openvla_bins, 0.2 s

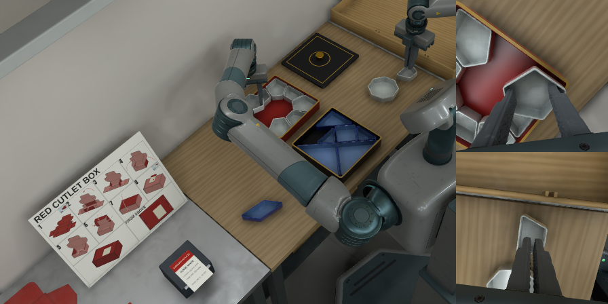R 653 -316 1944, 15 58 80, 66 54 -52, 5. L 88 -177 1938, 15 58 80, -99 9 12, 50. Base. Camera 2419, -15 -58 -80

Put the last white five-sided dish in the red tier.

130 134 137 128 127 127 15 129 134 136 128 128 129 106 128 128 128
